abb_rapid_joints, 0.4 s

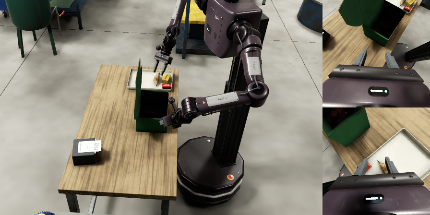R joints -3 88 -61 117 4 -7 -120, 328 -294 116, 47 37 -80, 55 -83 -6, 52. L joints 27 64 -37 87 -68 20 -163, 463 274 219, 10 -69 -72, -99 -15 0, 55. Torso joints 903. Base. Camera 903 1409 1332, -26 -72 -65, -95 31 3
T_ROB_R: MoveAbsJ [-2.8,87.8,-61.2,116.5,3.6,-6.8,-119.6], vmax, fine, tool0;
T_ROB_R: g_MoveTo 52.3;
T_ROB_L: MoveAbsJ [27.0,64.4,-37.1,87.3,-68.2,19.8,-162.6], vmax, fine, tool0;
T_ROB_L: g_MoveTo 55.0;
Set_torso [902.8];
Set_base [0.0,0.0,0.0];

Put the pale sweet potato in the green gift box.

T_ROB_R: MoveAbsJ [-4.7,91.7,-62.6,102.7,1.6,16.8,-127.9], vmax, fine, tool0;
Set_base [0.0,0.1,0.0];
